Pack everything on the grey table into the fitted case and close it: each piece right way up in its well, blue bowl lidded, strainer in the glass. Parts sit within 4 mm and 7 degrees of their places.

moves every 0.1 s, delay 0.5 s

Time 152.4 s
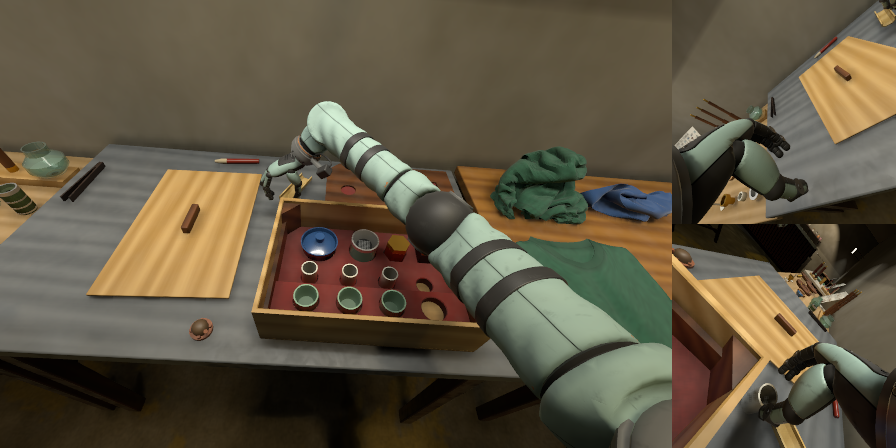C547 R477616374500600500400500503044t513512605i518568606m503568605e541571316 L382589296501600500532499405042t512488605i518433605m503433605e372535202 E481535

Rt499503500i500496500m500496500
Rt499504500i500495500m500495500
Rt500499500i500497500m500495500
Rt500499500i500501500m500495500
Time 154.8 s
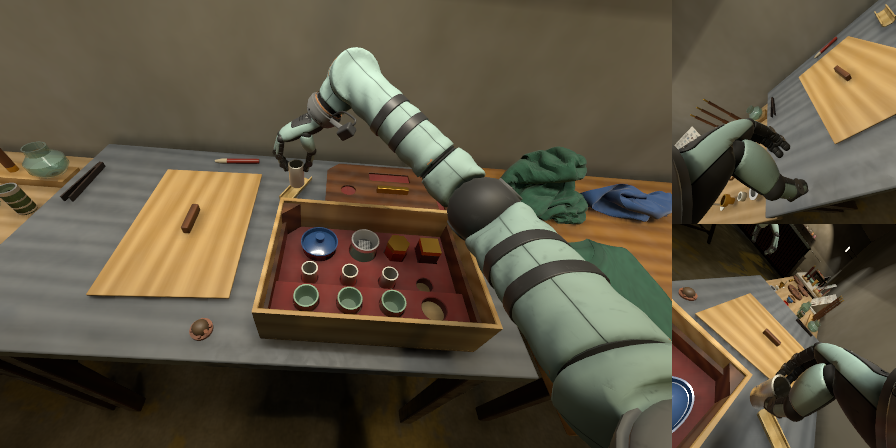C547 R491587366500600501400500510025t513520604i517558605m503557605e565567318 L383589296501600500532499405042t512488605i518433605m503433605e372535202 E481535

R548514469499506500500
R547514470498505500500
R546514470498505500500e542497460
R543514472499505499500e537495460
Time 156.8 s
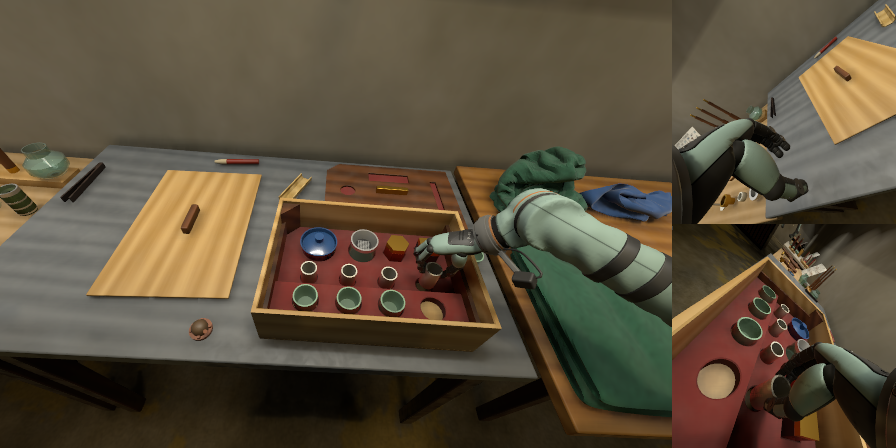C547 R555612326500600500407500537026t512519605i518558606m504557605e628572267 L382589296500600500532499405042t512488605i518433605m503433605e371536202 E481535

R500507499
R500508499
R500508499
R500507499
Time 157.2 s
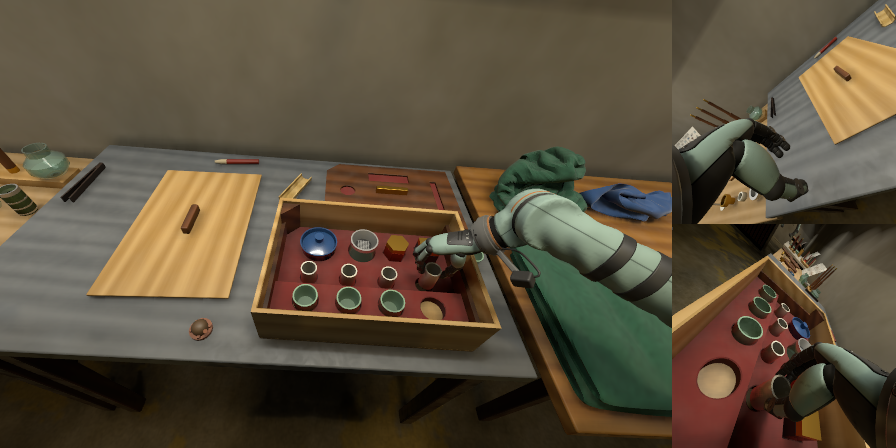C547 R555613326499600498407500537026t512519604i518558606m504557605e628572267 L382589296500600500532499405042t512488605i518433605m503433605e371536202 E481535

R500503499t502509498
hold
hold
Rt501507499i500495499m500498499
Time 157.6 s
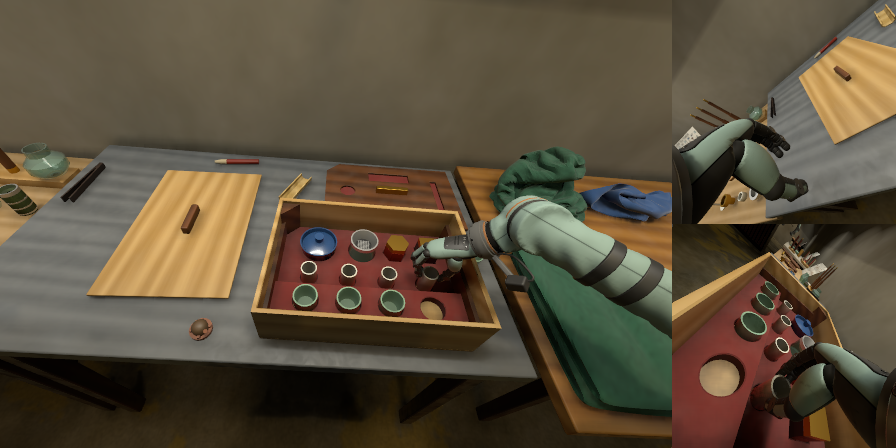C547 R555617326499600498407500537026t512519604i518558606m504557605e627575267 L382589296500600500532499405042t512488605i518433605m503433605e371536202 E481535

Rt500502500i500498500m500499500
Rt499499500i500501500m500501500
Rt500499500i500501500m500502500
Rt500498500i500502500m500502500
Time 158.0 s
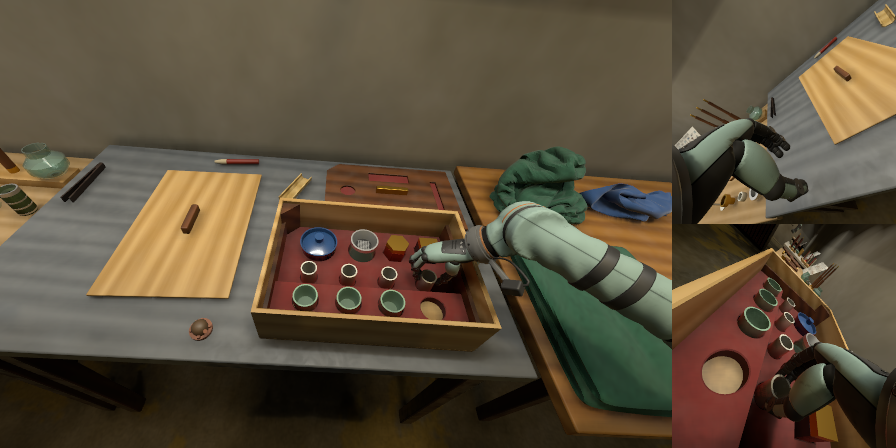C547 R555619326499600498407500537026t513519604i518558606m504557605e627576266 L382589296500600500532499405042t512488605i518433605m503433605e371536202 E481535

Rt500498500i500503500m500503500
Rt500496500i500506500m500505500
hold
Rt500498500i500503500m500503500
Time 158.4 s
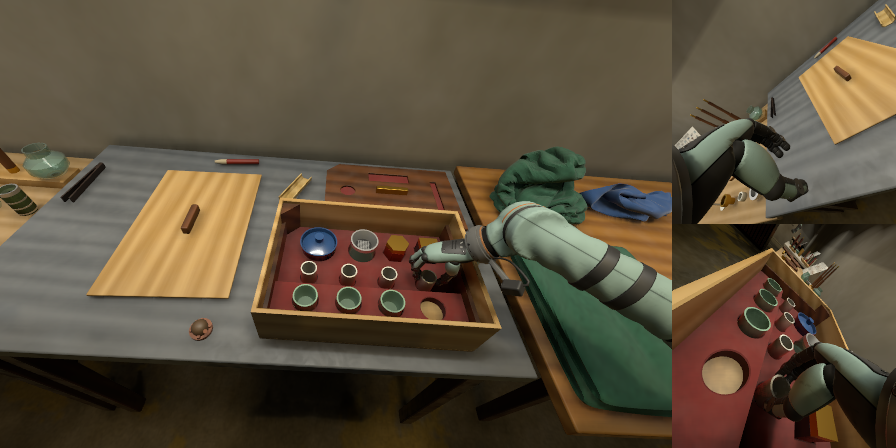C547 R555619326499600498407500537028t513518605i518559606m504558605e627576266 L382589296500600500532499405042t512488605i518433605m503433605e371536202 E481535

Ri500500499
R501497499t500499500i500501499m500502500
R501489499
R502478500500501500500t500498500i500502500m500502500
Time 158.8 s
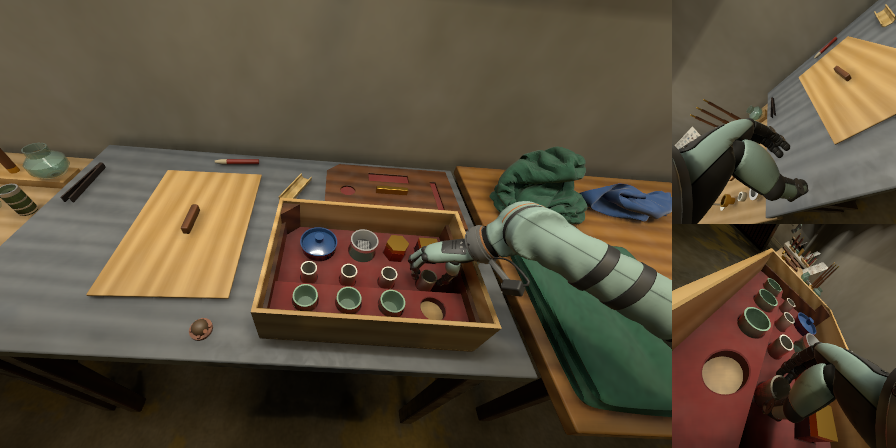C547 R555619326499600498407500537036t513515605i518564606m503563605e627576267 L382589296500600500532499405042t512488605i518433605m503433605e371536202 E481535

R506466503500504500500t500492500i500507500m500507500e505480502
R512459506501508500500t500491500i500509500m500509500e506476499
R520464511501513500500e506479495
R528473516500517499500e505484494
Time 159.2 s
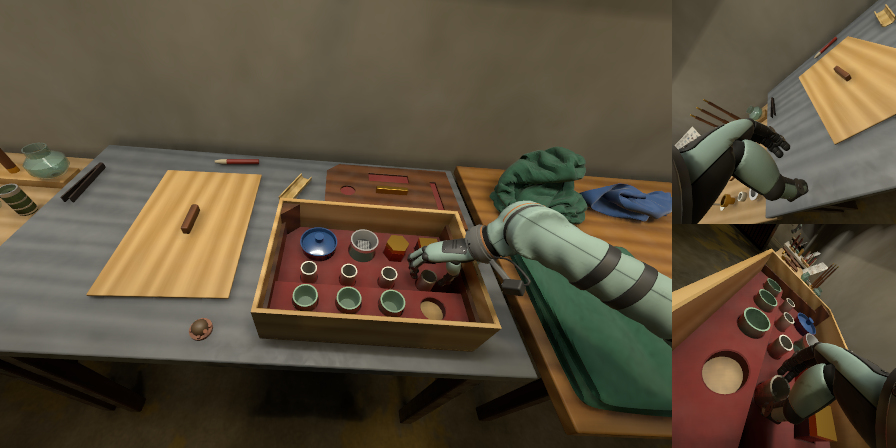C547 R555617326499600498407500537040t512513605i518566605m503566605e627574267 L382589296500600500532499405042t512488605i518433605m503433605e371536202 E481535

R535484521500521499500
R540493524500524500500
R541498525500525500500
R539502523501525499500
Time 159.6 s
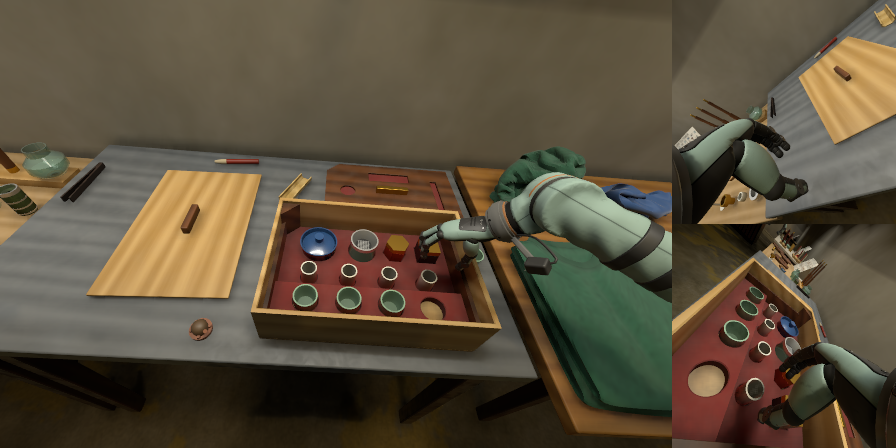C547 R560601329499600500413499548056t512505605i518574605m503574605e630565266 L382589296501600500532499405042t512488605i518433605m503433605e371536202 E481535

R531511518501520499500
R522520513501514499500
R512529507501508499500
R505534502
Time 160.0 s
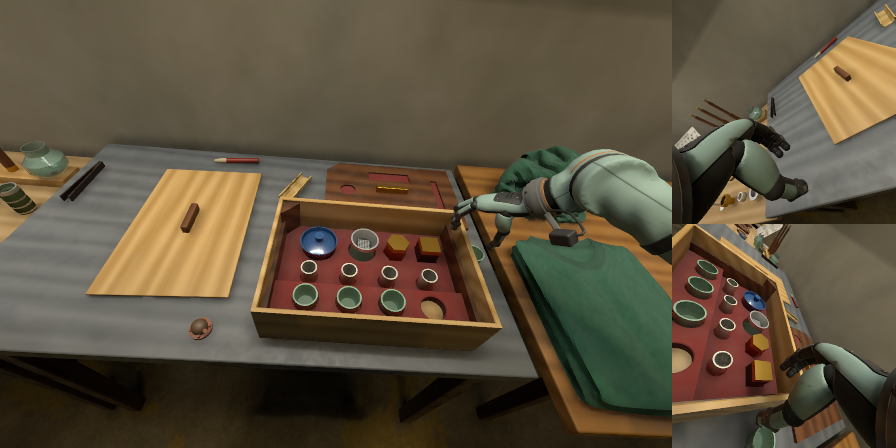C547 R577597340499600499434500575058t512504605i518575605m503575605e631562262 L382589296501600500532500405042t512488605i518433605m503433605e371535202 E481535

R502529500e496520499
R501520499
R500509498
hold
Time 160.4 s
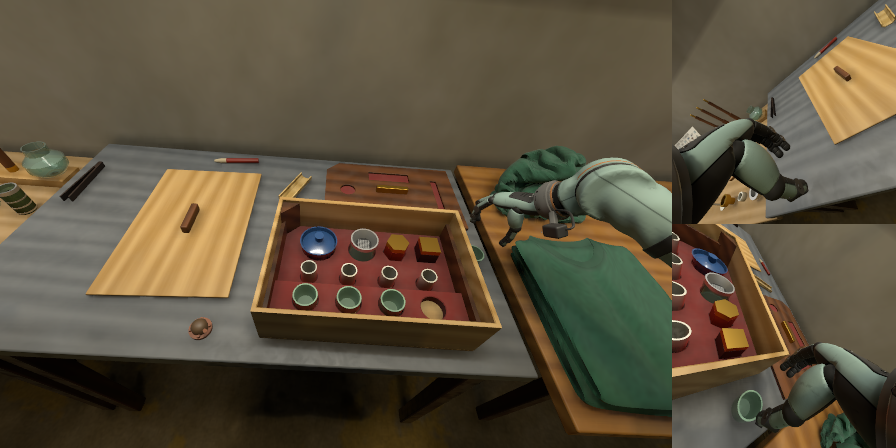C547 R587606346499600500453500588058t512504605i518575605m503575605e631565261 L382589296500600500532499405042t512488605i518433605m503433605e371535202 E481535

hold
hold
hold
R500508500t500501500i500498500
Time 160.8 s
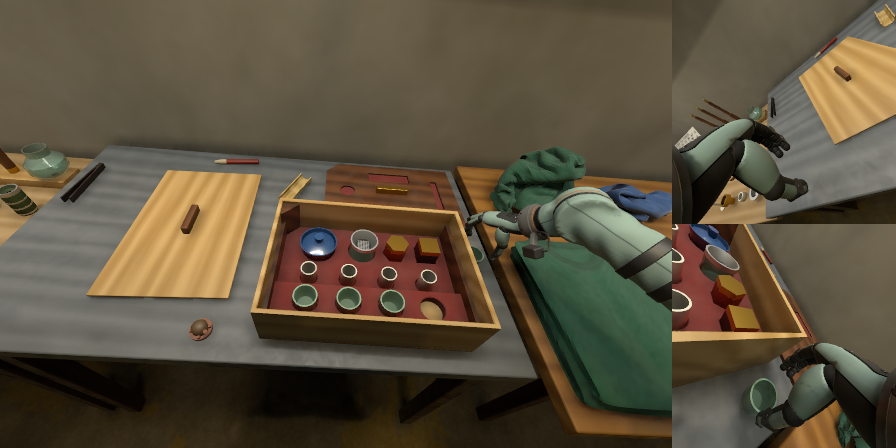C547 R587616347500600500453500588058t512504605i518575605m503575605e630572260 L382589296500600500532499405042t512488605i518433605m503433605e371536202 E481535

R500516500t500505500i500495500m500498500
R501517499500501500500t500502500i500497500
R501514499t500502500i500498500
R500508499t500507500i500495500m500497500
Rt500504500i500494500m500495500
